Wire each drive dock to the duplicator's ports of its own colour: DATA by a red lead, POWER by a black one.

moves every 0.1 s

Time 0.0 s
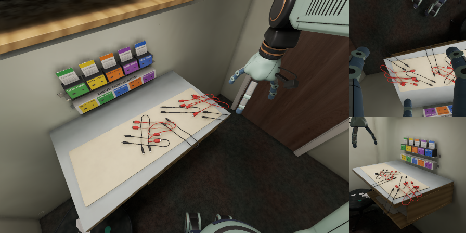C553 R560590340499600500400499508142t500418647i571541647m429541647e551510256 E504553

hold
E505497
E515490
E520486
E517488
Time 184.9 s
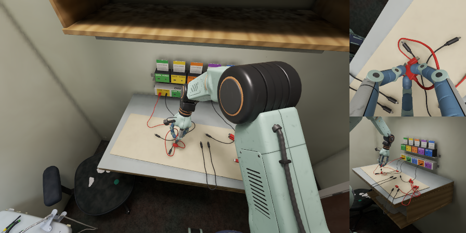C550 R500659350480595476499524597012t500488647i513506647m487506648e533544301 E508550

R498499512509483496500
R497499512509483496500i483498492
R497499512509483495500m517498492
R497499513508483495500
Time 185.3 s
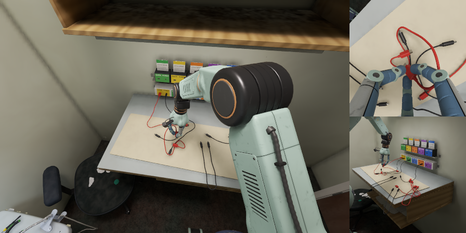C550 R500658355491599485475512596012t500488647i513506647m487506647e529544300 E508550

R498500512507483495500i482498492m518498492
R498500512507483495500i482498491
R498500513508483495500i481498491m518498491
R498500512507483494500m519498491
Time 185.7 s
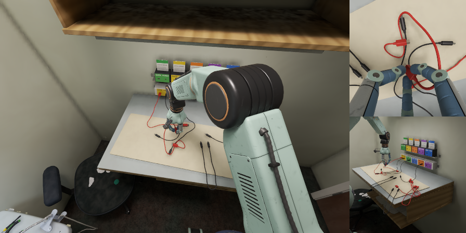C550 R499658361501600495452505588012t500488647i513506647m487506647e526545300 E508550

R497500512507483494500
R497499513507483494500i480498491
R497499513506483494500i480498490m520498491
R497500513506483494500m520498490
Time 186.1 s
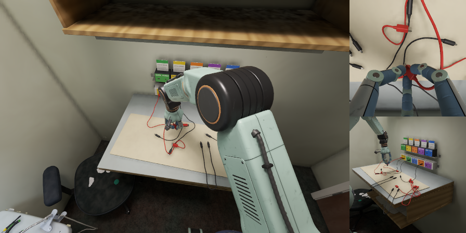C550 R498658367510599506431503572012t500488647i513506647m487506647e522546299 E508550

R498500513506483494500i479498490m521498490
R498500512505483493500
R498500512505483493500i478498489
R498500513505483493500m522497489
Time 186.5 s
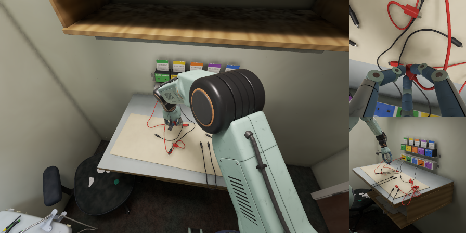C550 R498658373517597517415506553012t500488647i513506647m487506647e520547299 E508550

R498500513505483493500
R497500514505483493500i477498489
R497500513504483493500i477498489m523497489
R498500513504482492500i477498488m523497488
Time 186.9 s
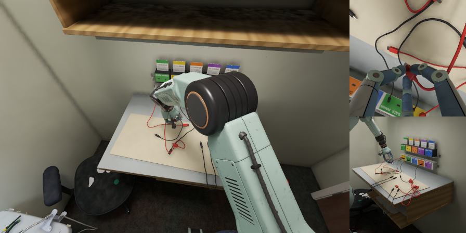C550 R497658379522594528405513530012t500488647i513506647m487506647e517549300 E508550

R499500513504483492500i476497488
R498500513504483492500m524497488
R498500514504483492500i476497488
R498500514504483491500i475497487m524497487
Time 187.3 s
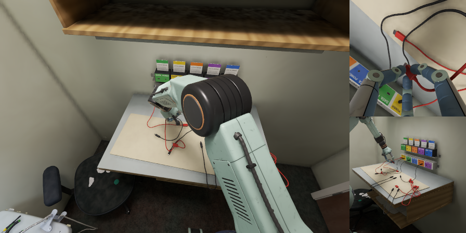C550 R496658385524589539403524506012t500488647i513506647m487506647e516550300 E508550

R498500514504483491500m525497487
R497500514503483491500
R498500513503484491500i474497487
R498500514503484491500i474497486m526497487
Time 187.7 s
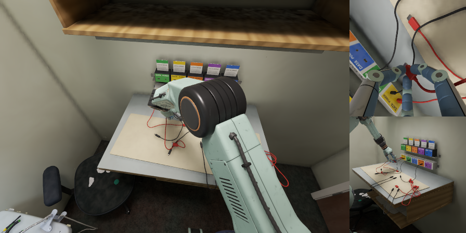C550 R496658392525583549409537483012t500488647i513507647m487506647e515553301 E508550

R498500514503483490500m526497486
R498500514503484490500i473497486
R498500514503484490500i473497485m527497486
R499500515503483490500
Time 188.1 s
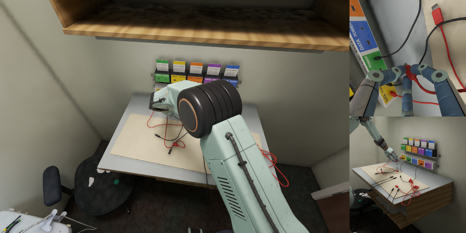C550 R495658398524578558422551463012t500488647i513507647m487507647e514555302 E508550

R499500515503483490500i472496485m527497485
R499501514502484490500
R499501514502484489500i472496484m528497485
R499501515503485489500
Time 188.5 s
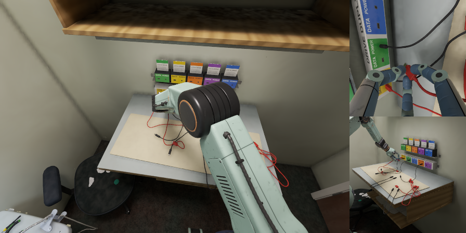C550 R494658405520572566442563448012t500488647i513507647m487507647e514558304 E508550

R500501515503485489500i471496484m528496484
R500501515502485489500m529496484
R500501515502485489500i471496483
R500501515503484489500
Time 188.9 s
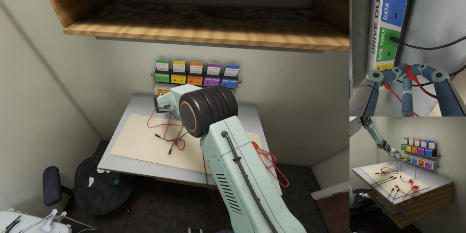C550 R494658412516567572467573440012t500488647i513507647m487507647e515561306 E508550

R501503515503485489500i470496483m529496483
R502503517502487489500m530496483
R502503520502489491500i470495482
R502504523501493495500i469495482
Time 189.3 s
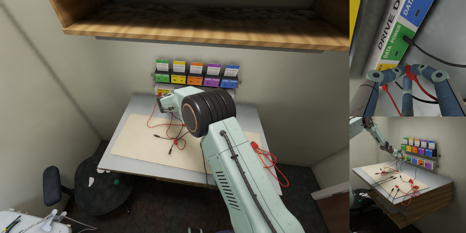C550 R495659418512563576487577438012t500488647i513507647m487507647e517566309 E508550

R503504524501497498500m531496482
R503503516
Ri469495482
Ri468495481m531495481
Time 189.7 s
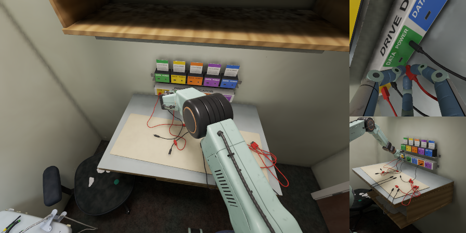C550 R496661425511563577491578438012t500488647i513507647m487507647e518572312 E508550

hold
Rm532495481
R500500501i468495481
R501499503i467494480
R502499506499499499500m532495480
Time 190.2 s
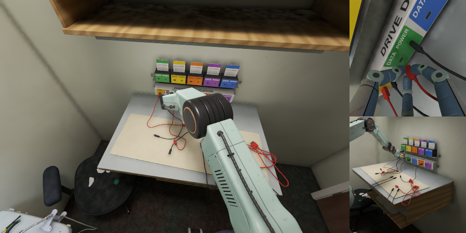C550 R496660426511562577491578438011t500488647i513507647m487507647e518572312 E508550

R502499507m533495480
R502500506i467494480
R501500505i467494479
R501500503i466494479m534495479
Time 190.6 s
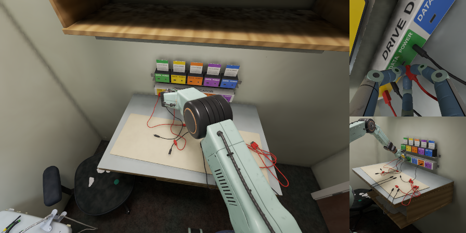C550 R496660428511563577492578437011t500488647i513507647m487507647e518574313 E508550

R501499503
R500499503
R500500503i466494478
R500500504m534494478
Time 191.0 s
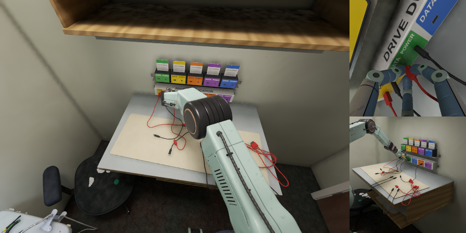C550 R497660429511563577492578437011t500488647i513507647m487507647e518575313 E508550

R501501504i465494478m535494478
R501501505
R501501506i465493477
R502501507m535494477
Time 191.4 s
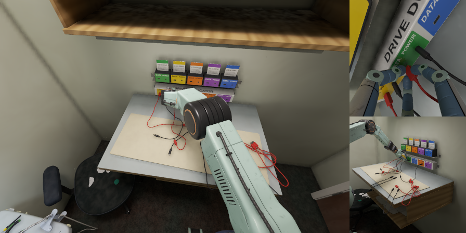C550 R497660430511563577492577437012t500488647i512508647m487507647e518576314 E508550

hold
Ri465491477m536493477
Ri464491476
Rm536492476
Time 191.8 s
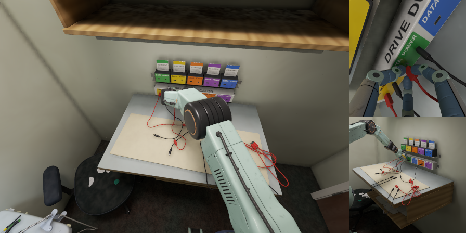C550 R497660431511563577492577437012t500488647i512508647m487508647e519576314 E508550

hold
R502502505503500503500i464490476
R503502505505500506500m537492475
R503503505505500505500i464490475
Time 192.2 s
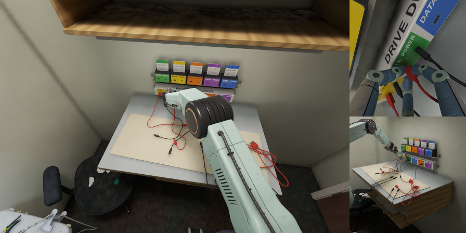C550 R497660431508561579488579440012t500488647i512508647m487508647e519575314 E508550

R501503506503500501500m537491475
R500501507499501494500
R500499508495501487500
R500500508494500490500
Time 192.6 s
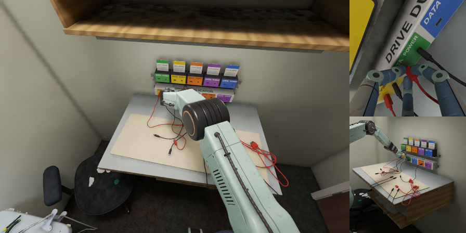C550 R497660431515563577496578437012t500488647i512508647m488508647e518577314 E508550

R501501508496500497500
R503502508502500505500i464489475
R504504507508500510500
R504503508506500506500
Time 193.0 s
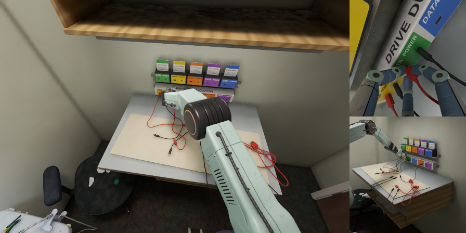C550 R497660431510561579490579440012t500488647i512508647m488508647e519577314 E508550

R502502509500500499500
R502501509498500497500
R502502509i465488475
hold
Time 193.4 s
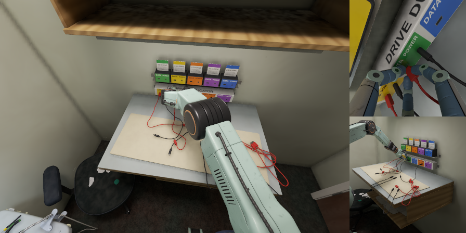C550 R497660432511563577492578438012t500488647i513509647m488508647e519577314 E508550

hold
R503503508503500503500i465488476
R504503508505500506500
R504503508505500505500i465488476m536490475
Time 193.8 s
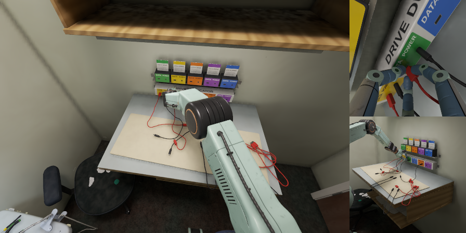C550 R497660432508560579488580441012t500488647i513508647m488508647e519576314 E508550

R502503508503500501500
R501502509499501493500
R501501510495501487500i465488477
R501502509494500491500m535490476
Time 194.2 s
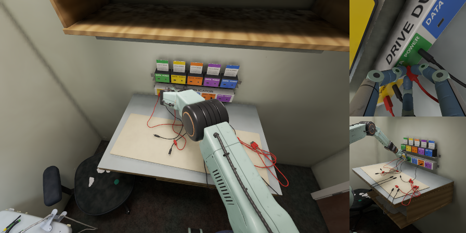C550 R497660432515562577496578437010t500489646i513507647m488507646e518579314 E508550

R502501507497500498500
R503501507504500505500t500498501
R504502506508500510500t500497501i465489477
R503501506505500506500m535491477
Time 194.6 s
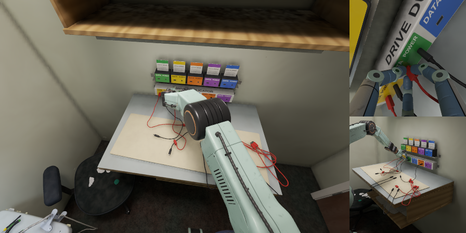C550 R497660432510560579490580441011t500489646i513507647m488507646e519578314 E508550

R502501507500500499500
R502501507498500497500t500497501
hold
R502501507i465490478
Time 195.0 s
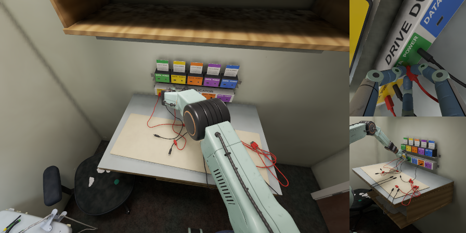C550 R497660432512562578492579439011t500489646i513507647m488507646e518578314 E508550

R502501507500500500500t500496501
hold
Rt500496502
R502501506
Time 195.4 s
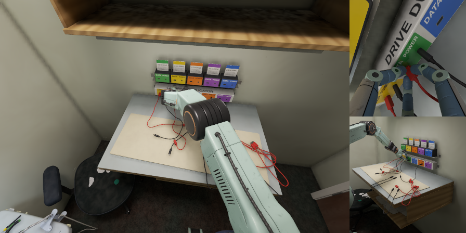C550 R497660432512562578491578438011t500488646i513507647m488507646e518578314 E508550

R501501504m535491477
R500501502t500496502i465491478m535491478
R500501500t500496502
R500501499
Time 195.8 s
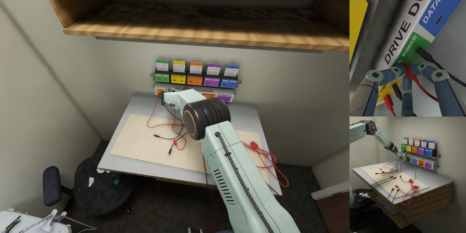C550 R497660431512562578491579439011t500487647i513506647m488506647e518577314 E508550

R500500500i465492479
hold
R500500503i464493478
R501500505i464494478
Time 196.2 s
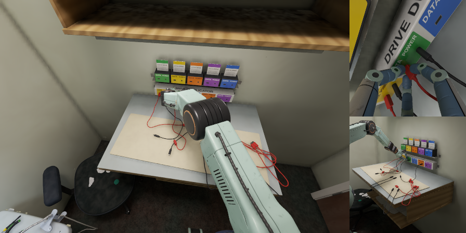C550 R497660431512562578492579439011t500487647i513505647m488505647e518577314 E508550

R501500505t500498501m535494477
hold
Ri463494477
Rt500498501m535494476
Rt500499500i482499491m516499491
Rt500499500i511506500m490506499
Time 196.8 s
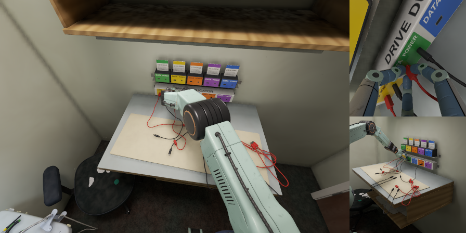C550 R497660432512562578492579439012t500488646i514507647m487507647e518578314 E508550

Rt500499500i510505498
Rt500499501i511504498m489505498
Ri505502501m493503501
Ri500500503m499500502
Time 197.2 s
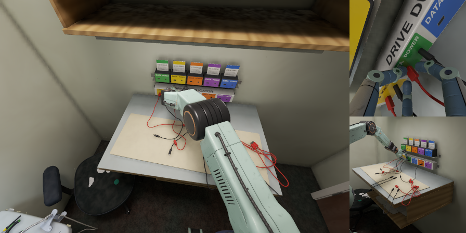C550 R497660432512562578492579439025t500490645i523511646m477512646e518578314 E508550

Ri494497503m503499502
Ri490495502m504498501
Ri496498500
Ri501500499
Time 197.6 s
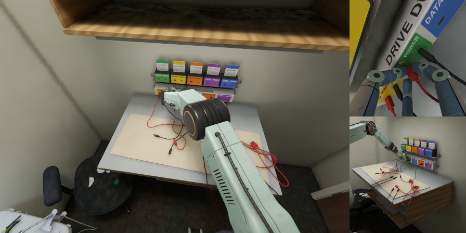C550 R497660432512561578492579439018t500490646i517508649m480511647e518578314 E508550

Ri504502498
hold
Ri502501500
R500501500t500487501i499502499m501500499
